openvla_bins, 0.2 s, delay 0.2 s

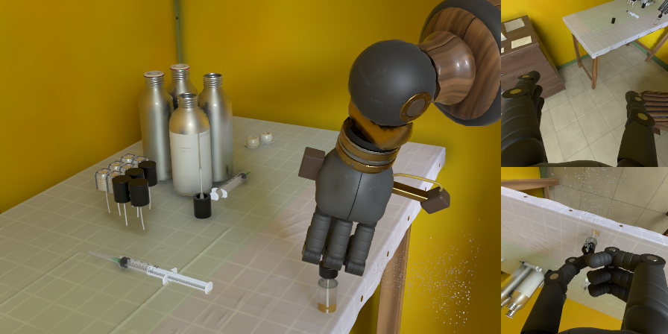R 92 91 688, -15 71 69, -21 66 -72, 0, tips 0 0 144, 23 11 109, 0 12 108, -23 11 109. L 31 262 -194, -49 28 83, 84 -11 53, 126, tips 0 76 145, 23 -74 147, 0 -74 147, -23 -74 147. Camera 455, -1 -92 -40

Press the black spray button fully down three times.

128 122 125 128 128 128 0 128 128 129 128 128 128 128 128 128 128 128 128 128 128 128 128 128 128 255 128 128 128 128 128 128 128 128 128 128 128 128
